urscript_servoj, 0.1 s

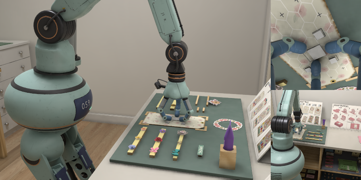R joints -2 41 114 -2 19 -26, 436 19 14, 1 0 -100, 86 51 0, 34, tips 0 -25 133, 22 12 133, -21 12 133. Torso joints 303. Base. Camera 588 -985 446, -28 91 -30, 96 28 -2
servoj([-0.0432, 0.7195, 1.9847, -0.0290, 0.3286, -0.4620])
rq_move(195)
set_thumb([0.000, -0.025, 0.133])
set_index([0.022, 0.012, 0.133])
set_middle([-0.021, 0.012, 0.133])
set_torso([0.303])
set_base([0.000, 0.000, 0.0000])

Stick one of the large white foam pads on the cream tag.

rq_move(212)
set_thumb([0.000, -0.020, 0.133])
set_index([0.017, 0.010, 0.133])
set_middle([-0.016, 0.009, 0.133])
